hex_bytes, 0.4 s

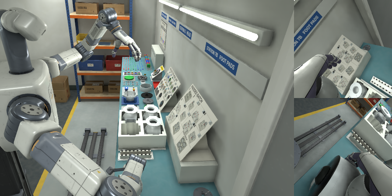R -57 824 680, 2 100 -10, -24 10 97, 96, tips 16 -23 117, 21 115 119, 4 115 120, -13 114 117, -28 107 100. L -101 322 1045, 0 100 0, -92 0 40, 96, tips 15 21 118, 21 -115 119, 4 -115 120, -12 -116 117, -28 -113 96. Base. Camera 929, 2 47 88, 100 -4 0

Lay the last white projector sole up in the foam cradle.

7F97DF6A880080080000080080080080080C800800800800800800800800800800800800800800800800000800800800800800800800800800800800800800800800800800800
